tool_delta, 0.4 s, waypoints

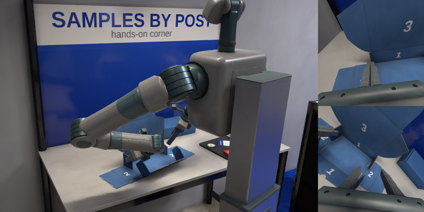R 86 661 1523, -40 83 38, 32 -27 91, 72. L -135 736 1402, -54 62 58, 73 0 68, 2. Base. Camera 1589, 1 30 95, 100 -3 0

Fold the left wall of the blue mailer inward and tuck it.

R490493484513485463500 L500500500500501500501 B500500500
